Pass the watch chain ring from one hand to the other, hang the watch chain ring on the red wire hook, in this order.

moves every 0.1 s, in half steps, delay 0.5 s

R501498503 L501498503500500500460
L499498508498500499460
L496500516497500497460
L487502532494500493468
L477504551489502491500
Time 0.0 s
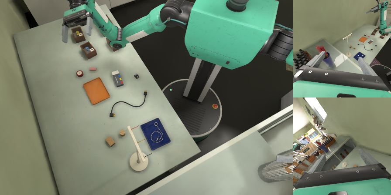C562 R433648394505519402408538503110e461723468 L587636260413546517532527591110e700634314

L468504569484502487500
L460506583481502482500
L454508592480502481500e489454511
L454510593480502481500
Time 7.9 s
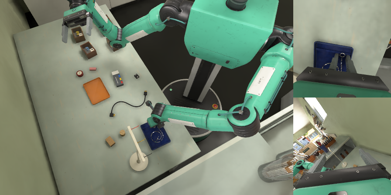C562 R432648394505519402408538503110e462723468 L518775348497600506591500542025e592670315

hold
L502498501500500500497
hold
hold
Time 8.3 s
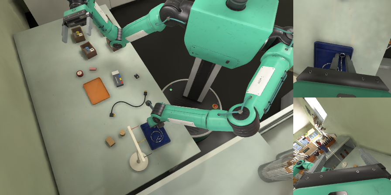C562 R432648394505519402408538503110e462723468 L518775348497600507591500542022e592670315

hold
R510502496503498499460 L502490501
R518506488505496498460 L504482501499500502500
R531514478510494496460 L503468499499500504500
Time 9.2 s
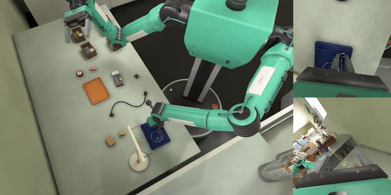C562 R435650392507522403408540502067e461722468 L518773349497600506591500542018e593667314

R586532453528482490500 L501410498494496521500
R589530456527482492500 L501410498494496521500e532438491
R591528461525484491500 L501410498492498520500e530438495
R594526465523484490500 L501410498492498520500e529444499
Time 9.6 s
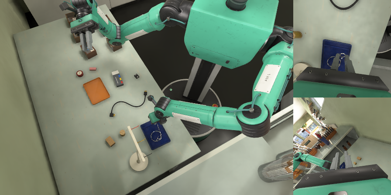C562 R447657382519538409411546500016e458717471 L518758348487599502590511543018e598655310

R596524470523484490500e467448480 L501408498492498520500
R598522475525484491500e467448469 L501408496492498520500
R603522481525484491500e471452454 L503408499492498520500
R604520484523484490500e479472440 L505408498494496521500
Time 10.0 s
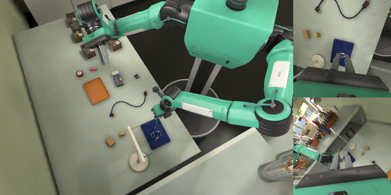C562 R468666370535555424415553499016e451707471 L517735347469595495585530544018e606640308

R603516492523484490500e488494424 L506410496494496521500
R603514496523484490500 L509410495492498520500
R592514496521486491500 L510412496492498520500
R575514491516488491500 L510418496493498519500
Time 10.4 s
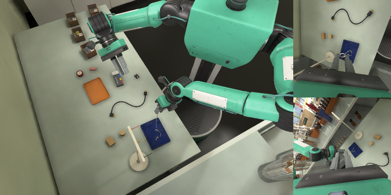C562 R486671364546564439419559500016e444696465 L517718347456589490579544543018e614628308

R552514478510494496500 L508430497494498515500
R531514465503498499500 L507444499495498513500
R515510467 L505462498
R509506478 L504476501498500506500e509490504
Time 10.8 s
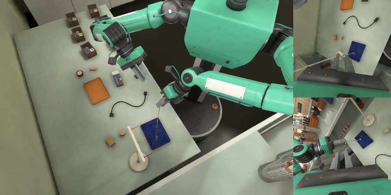C562 R510676362558570459424565503016e443696447 L518696345441579483569559542018e624620307

hold
R504498500
hold
hold
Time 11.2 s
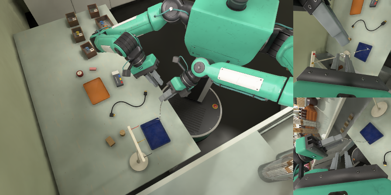C562 R518680356561571464425566503016e445699436 L519684344435573480562567540018e630615308

hold
hold
hold
R504496501
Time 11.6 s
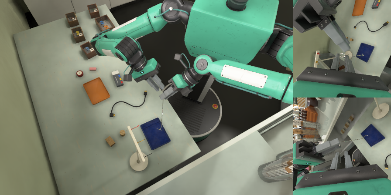C562 R518680354561570464425566503016e445700434 L519682345434572479561568540018e630614308

hold
R504498501
hold
hold
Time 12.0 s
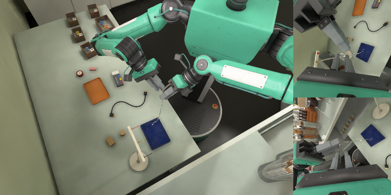C562 R518680354561570464425566503016e445700434 L519682344434572479561568540018e630614308

hold
hold
hold
hold
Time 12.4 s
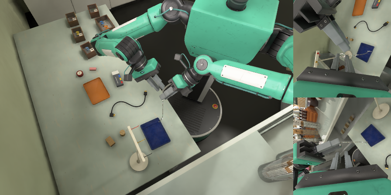C562 R518680354561570464425566503016e445700434 L519682344434572479561568540018e630614308

hold
hold
hold
hold
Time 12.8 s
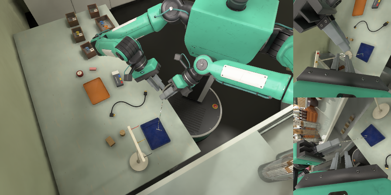C562 R518680354561570464425566503016e445700434 L519682344434572479561568540018e630614308

hold
hold
hold
hold
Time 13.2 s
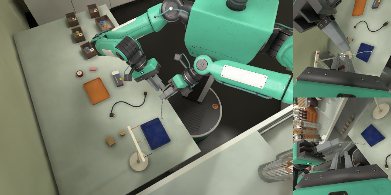C562 R518680354561570464425566503016e445700434 L519682344434572479561568540018e630614308

hold
hold
hold
hold
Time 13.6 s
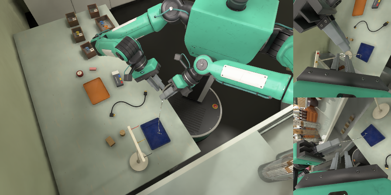C562 R518680354561570464425566503016e445700434 L519682344434572479561568540018e630614308

hold
hold
hold
R504498500
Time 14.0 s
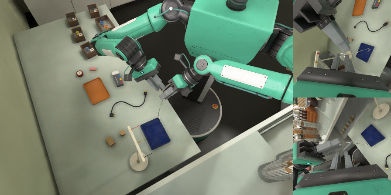C562 R518680354561570464425566503016e445700434 L519682344434572479561568540018e630614308

R506500496
R506502491
R507502488
R510502485
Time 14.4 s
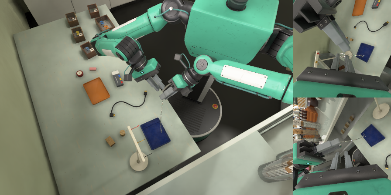C562 R518680354561570464425566503016e445700434 L519682344434572479561568540018e630614308

R510502485
R506500490
R504500495
hold
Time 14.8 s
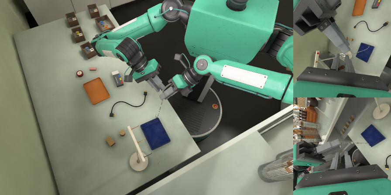C562 R519680352561570464425566503016e446700432 L519682344434572479561568540018e630614308

hold
R504498501499500502495
hold
hold
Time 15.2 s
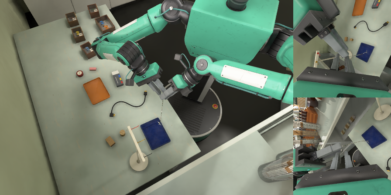C562 R520681349561571464425566503016e447701429 L519682344434572479561568540018e630614308

R502498501500500500497
hold
R504498501500500500497
hold
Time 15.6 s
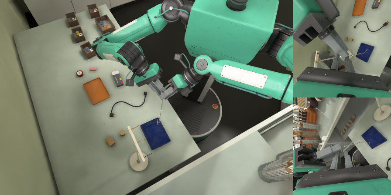C562 R520681349560571463425566503011e447701429 L519682344434572479561568540018e630614308

hold
hold
L502498501
R504498501500500500505
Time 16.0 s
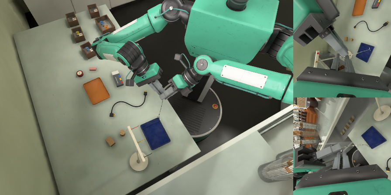C562 R520681349560571463425566503002e447701429 L519682344434572479561568540018e630614308

hold
hold
hold
hold
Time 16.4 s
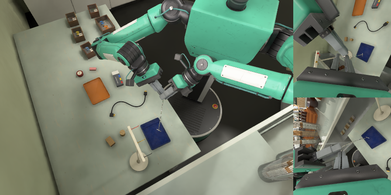C562 R520681349560571463425566503001e447701429 L520682344434572479561568540018e630614308

hold
hold
hold
hold
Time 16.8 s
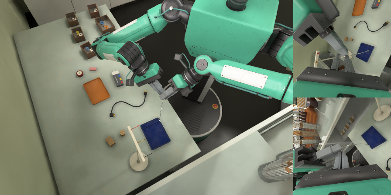C562 R520681349560571463425566503001e446701429 L520682344434572479562568540018e630614308

hold
hold
hold
hold
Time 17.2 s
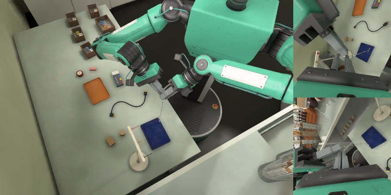C562 R520681349560571463425566503001e446701429 L520682344434572479562568540018e630614308

hold
hold
hold
hold
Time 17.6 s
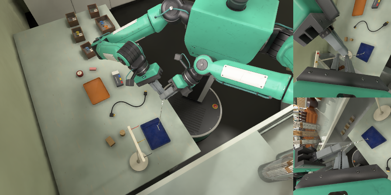C562 R520681349560571463425566503002e446701429 L520682344434572479562568540018e630614308

hold
hold
hold
hold
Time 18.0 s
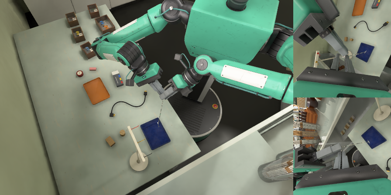C562 R520681349560571463425566503002e446701429 L520682344434572479562568540018e630614308

hold
hold
hold
hold
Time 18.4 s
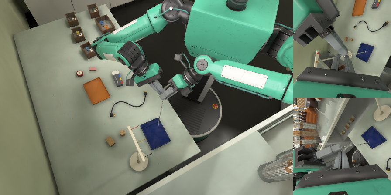C562 R520681349560571463425566503002e446701429 L520682344434572479562568540018e630614308

hold
hold
L502498501500500500522
hold
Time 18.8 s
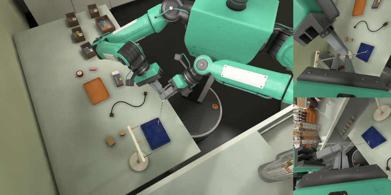C562 R520681349560571463425566503002e446701429 L520682344434572479562568540018e630614308

hold
hold
L504498501
L510492502
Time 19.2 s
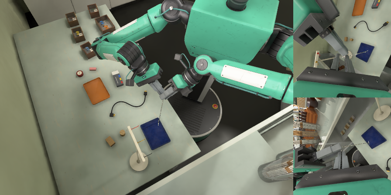C562 R520681349560571463425566503002e446701429 L520682344434572479562568540018e630614308

L519484501
R501498498499498502500 L533472503
R499498493499498504500 L551460503498500499500
R495498485494496509500 L560456501498500495500e560466511
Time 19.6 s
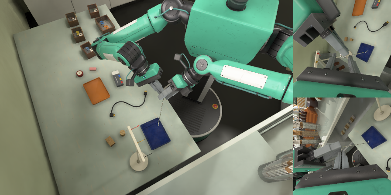C562 R520681349561571464425566503002e447701429 L519682344434572479562568540040e630614308

R492500477493492512500 L563458499497500490500e559462515
R487502469489490517500 L550470499497500492500e544474513
R480502458485488522500 L533482498496500494500
R476502452484486524500 L517490500
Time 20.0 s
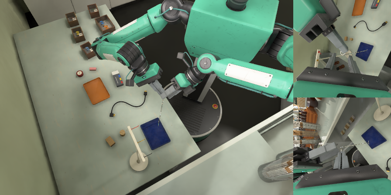C562 R519681349560571464424565502002e447701428 L524678344434572479562568540040e638611309

R472502446483484526500
R473502444482484527500
R474500446482484529500
R473500450482486527500
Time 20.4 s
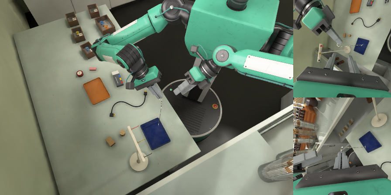C562 R517682343555575462418557493001e447699423 L536671344437575477565566538040e648605312

R472500456484488524500
R465500464487490516500
R460498471491494511500
R466498482495496507500e501500496
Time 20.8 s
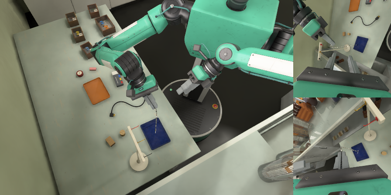C562 R510683331545580459411538476001e448696415 L537670344438575477566565538040e648604312

R480498490496498505500
R491498494
hold
hold
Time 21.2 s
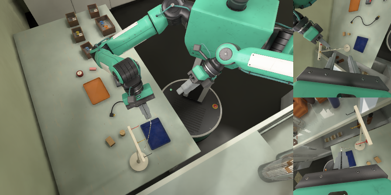C562 R502683321536581454409521465002e448693413 L537670344438575477566565538040e648604312

hold
hold
hold
hold
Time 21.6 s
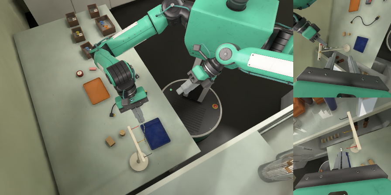C562 R498683319534581453409517463002e448694413 L537670344438575477566565538040e648604312

hold
hold
hold
hold
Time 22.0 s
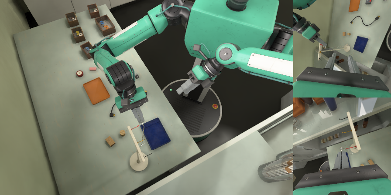C562 R498683319534581453409517463002e448694413 L537670344438575477566565538040e648604312

hold
hold
hold
hold
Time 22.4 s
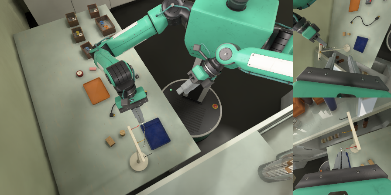C562 R498683319534581453409517463002e448694413 L537670344438575477566565538040e648604312

hold
hold
hold
hold
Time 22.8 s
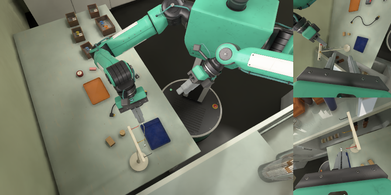C562 R498683319534581453409517463002e448694413 L537670344438575477566565538040e648604312

hold
hold
hold
hold
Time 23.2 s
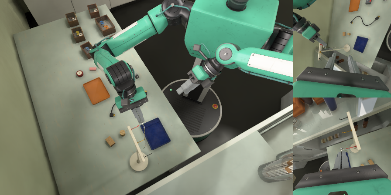C562 R498683319534581453409517463002e448694413 L537670344438575477566565538040e648604312

hold
hold
hold
hold
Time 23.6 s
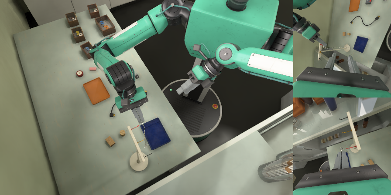C562 R498683319534581453409517463002e448694413 L537670344438575477566565538040e648604312

hold
hold
hold
hold
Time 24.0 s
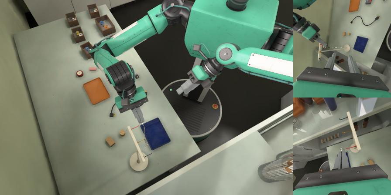C562 R498683319534581453409517463002e448694413 L537670344438575477566565538040e648604312

hold
hold
hold
hold
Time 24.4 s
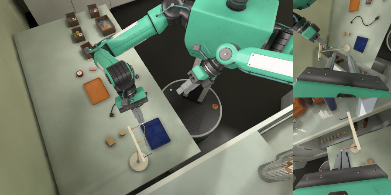C562 R498683319534581453409517463002e448694413 L537670344438575477566565538040e648604312

hold
hold
hold
hold
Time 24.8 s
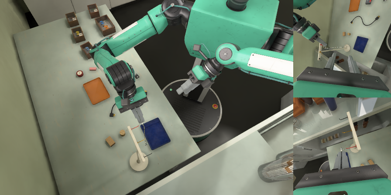C562 R498683319534581453409517463002e448694413 L537670344438575477566565538040e648604312

R498494499
R491490494
R490490494
R491492494502498501500
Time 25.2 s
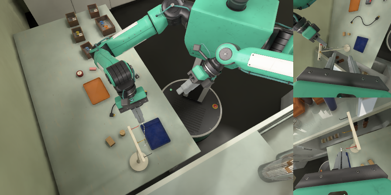C562 R498683319534581453409517463002e448694413 L537670344438575477566565538040e648604312

R493496497
R494500498
R494504498
R494506498
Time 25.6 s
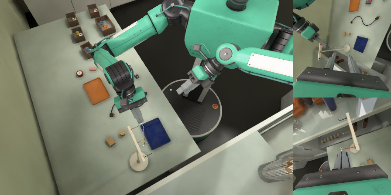C562 R496682318534581453409517463001e448693412 L537670344438575477566565538040e648604312

R496506499
R496504499
R496504499
R496504499
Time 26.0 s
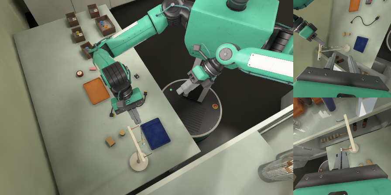C562 R494682317535582454409518463001e448692412 L537670344438575477566565538040e648604312

hold
hold
hold
hold
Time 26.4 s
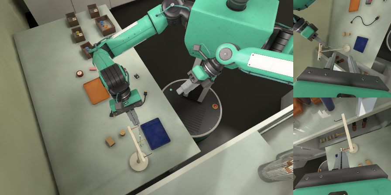C562 R493684316535582454409518463001e448693412 L537670344438575477566565538040e648604312

hold
R502498501
hold
hold
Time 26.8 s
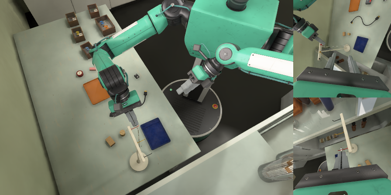C562 R492684316535582454409518463002e448693413 L537670344438575477566565538040e648604312

hold
hold
hold
hold
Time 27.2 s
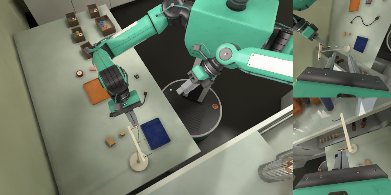C562 R492684316534582454409517463002e448693413 L537670344438575477566565538040e648604312

hold
hold
hold
hold
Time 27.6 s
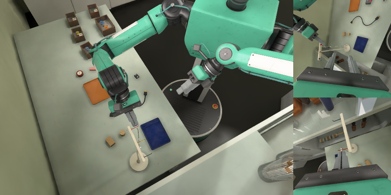C562 R492684316534582454409518463002e448693413 L537670344438575477566565538040e648604312

hold
hold
R504498501500500500510
R504498501500500500508
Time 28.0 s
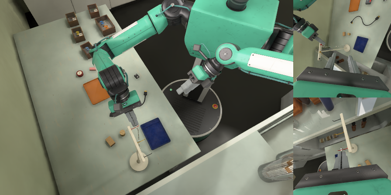C562 R492684316535582454409518463002e448693413 L537670344438575477566565538040e648604312

hold
hold
R500496504
R497494512
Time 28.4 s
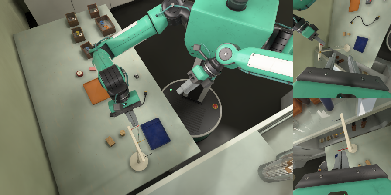C562 R492684316535582454409518463002e448693413 L537670344438575477566565538040e648604312

R495488524500500500540
R497478540498500499540
R505466556500500500530
R517454569
